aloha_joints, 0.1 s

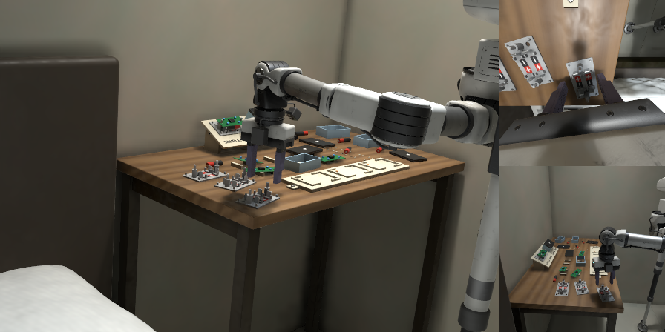R joints -97 95 86 110 83 93 64, 587 311 58, -1 -1 -100, -97 -23 1, 57. Torso joints 527. Base. Camera -402 1391 480, 67 -70 -27, -70 -71 9
[-1.695, 1.657, 1.494, 1.917, 1.453, 1.619, 1.112, 0.52, 0.527, 0.000, 0.000, 0.000]

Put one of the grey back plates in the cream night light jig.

[-1.695, 1.641, 1.517, 1.922, 1.475, 1.602, 1.110, 0.52, 0.527, 0.000, 0.000, 0.000]
